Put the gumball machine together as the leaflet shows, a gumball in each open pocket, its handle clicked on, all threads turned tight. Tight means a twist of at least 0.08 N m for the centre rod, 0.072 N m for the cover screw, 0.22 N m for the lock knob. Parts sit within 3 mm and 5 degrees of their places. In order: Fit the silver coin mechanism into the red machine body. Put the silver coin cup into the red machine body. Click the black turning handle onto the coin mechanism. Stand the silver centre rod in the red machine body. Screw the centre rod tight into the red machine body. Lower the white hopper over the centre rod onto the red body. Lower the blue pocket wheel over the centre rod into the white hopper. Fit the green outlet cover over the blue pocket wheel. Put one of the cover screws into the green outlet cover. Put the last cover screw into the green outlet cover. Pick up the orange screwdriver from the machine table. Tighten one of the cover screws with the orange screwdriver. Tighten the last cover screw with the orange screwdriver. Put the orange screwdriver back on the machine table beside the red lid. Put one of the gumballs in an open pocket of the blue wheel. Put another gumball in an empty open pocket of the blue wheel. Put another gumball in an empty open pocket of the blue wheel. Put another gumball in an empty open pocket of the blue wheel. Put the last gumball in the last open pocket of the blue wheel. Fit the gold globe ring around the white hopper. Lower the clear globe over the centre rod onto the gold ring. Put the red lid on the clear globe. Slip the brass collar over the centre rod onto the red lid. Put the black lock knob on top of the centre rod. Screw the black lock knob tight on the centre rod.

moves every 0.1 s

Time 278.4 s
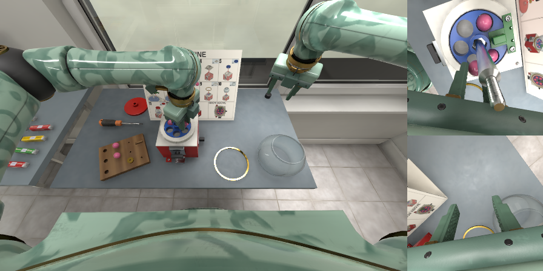C560 R569581340512598518587499450054e619525285 L487594317494600504550500586023e419536303 E500560

L500517498499502499500
L499514499
L500508499
L500503499500500500507
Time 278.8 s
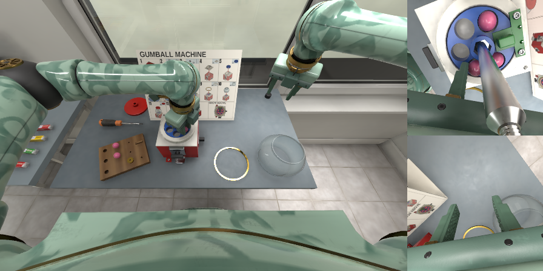C560 R569581340512598518587499450054e620525284 L487600316495600503552500586023e419541303 E500560

hold
hold
hold
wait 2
L500489500
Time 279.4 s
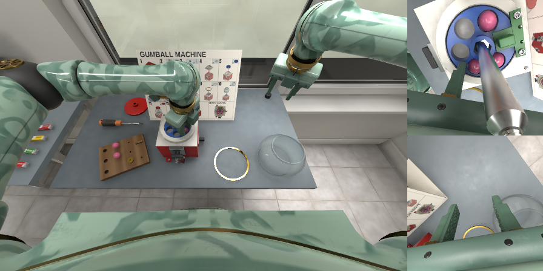C560 R569581340512598518587499450054e619525284 L487600316495600503552500586030e419541303 E500560

L499479498500500500514
L495475490500501500500
L488479479500502501500
L477487469500503501500
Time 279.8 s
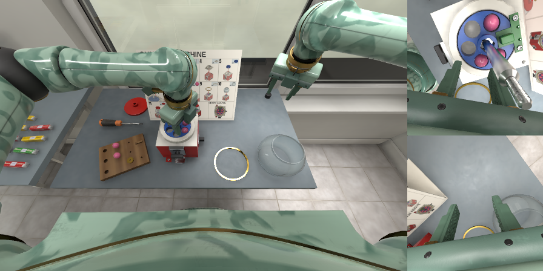C560 R569581340511598518587499450054e619525284 L485591312494600503553500585044e416534302 E500560

L466495463500503500500e465497485
L456503468500503500500e455506477
L450508479
L447512491499502501500
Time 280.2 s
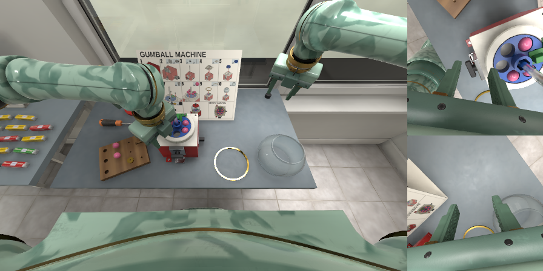C560 R569581340511598518587499450054e620525285 L468592301495600505556499583044e399535294 E500560

L446516500
L447519507
L448521510500501501500
L449522511
